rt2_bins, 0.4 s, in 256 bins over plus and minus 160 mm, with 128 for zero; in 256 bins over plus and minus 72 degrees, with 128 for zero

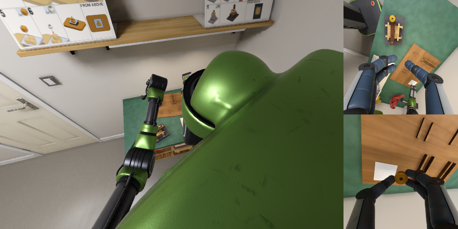R 437 -764 943, 24 13 -96, 38 90 22, 20, tips 0 -20 145, 12 18 146, -12 16 146. L 434 -375 1187, -1 0 -100, 94 -33 -1, 16, tips 0 17 146, 12 -16 146, -12 -16 147. Base. Head -54 57. Camera 75 -62 1786, 32 -43 -85, -81 -59 0

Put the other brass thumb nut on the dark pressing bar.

0 124 113 143 136 116 81 245 128 128 128 128 128 128 128 128 128 128 128 128 128 128 128 220 128 128 128 128 128 128 128 128 128 128 128 128 128 128
